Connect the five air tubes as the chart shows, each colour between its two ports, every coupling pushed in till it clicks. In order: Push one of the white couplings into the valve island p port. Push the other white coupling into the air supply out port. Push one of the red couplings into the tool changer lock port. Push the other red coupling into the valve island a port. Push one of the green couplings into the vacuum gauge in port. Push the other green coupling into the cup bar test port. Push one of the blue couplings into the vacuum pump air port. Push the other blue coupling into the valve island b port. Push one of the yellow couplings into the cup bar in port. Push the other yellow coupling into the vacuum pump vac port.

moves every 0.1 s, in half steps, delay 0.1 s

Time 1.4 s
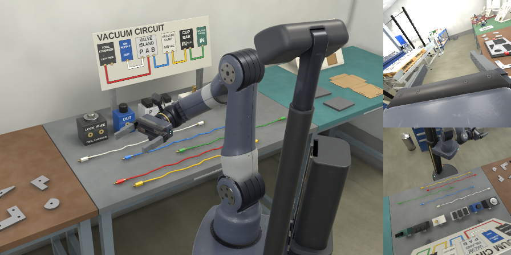C531 R460668501435508424425507565110e536605498

hold
B501498497
B503493488
R500500502 B505486476
B508479464
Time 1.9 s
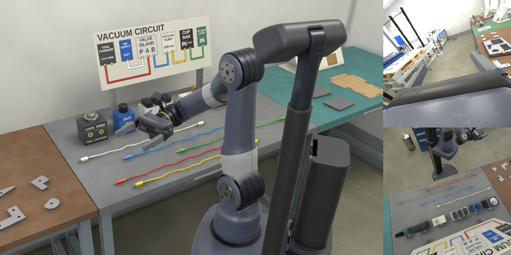C531 R460668505433508426426507567110e536605499

B510472453
B511466444
B512461436
B514459431
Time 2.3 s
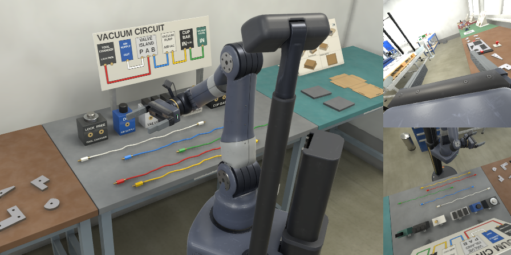C531 R464668534423508437437507578110e538605515

B515456425
B515454423
B514454423
B513457427
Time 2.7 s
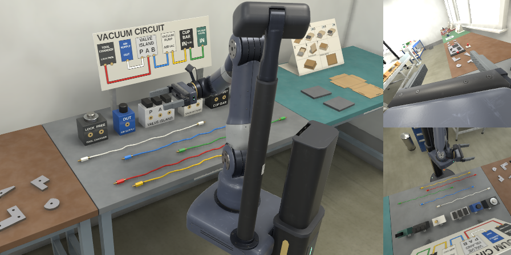C531 R478668575411508456456507590110e546605538

B513458429
B513462437
B512467445
B509473454
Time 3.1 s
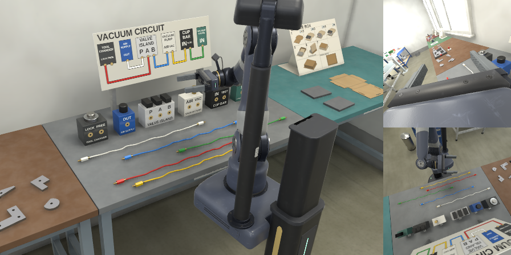C531 R499668608403508475476507597110e558605559

B507479464
B505486476
B503493487
hold
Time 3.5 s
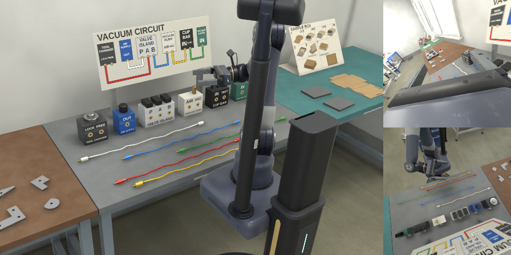C531 R511668622401508485485507599110e566605569

hold
hold
hold
R500500500500500500460
R500504502498498496460
